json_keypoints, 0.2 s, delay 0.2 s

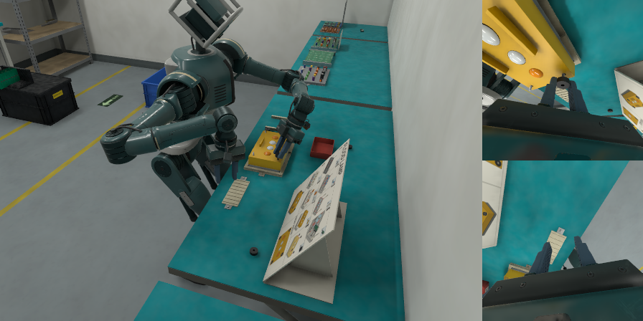R 272 -382 154, 1 0 -100, -78 -62 -1, 44. L 382 -96 91, -31 -32 -90, 71 -71 1, 23. Base. Camera 583 -1194 826, -25 78 -57, 95 32 2
{"right": {"points": [271.1, -382.6, 274.1, 297.3, -362.5, 154.3, 246.7, -402.5, 153.9]}, "left": {"points": [419.0, -57.2, 198.3, 397.1, -110.8, 91.0, 366.6, -80.3, 90.7]}, "base": [0.0, 0.0, 0.000]}

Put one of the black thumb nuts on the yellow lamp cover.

{"right": {"points": [271.3, -382.7, 273.9, 297.4, -362.6, 154.1, 246.8, -402.5, 153.7]}, "left": {"points": [419.5, -57.1, 202.3, 389.7, -102.5, 94.8, 375.3, -88.2, 94.7]}, "base": [0.0, -0.1, 0.000]}
